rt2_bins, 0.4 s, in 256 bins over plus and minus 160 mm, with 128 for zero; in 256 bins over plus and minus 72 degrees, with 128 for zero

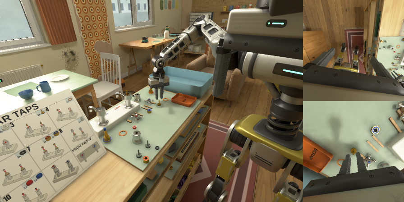R 111 -557 69, 0 0 -100, 94 -34 0, 18. L 404 -1 390, 0 0 -100, 0 -100 0, 110. Base. Camera 649 60 513, -53 -68 -50, -78 63 -4

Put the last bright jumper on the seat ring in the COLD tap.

0 128 128 113 128 128 128 212 128 128 128 128 128 128 0 128 128 128
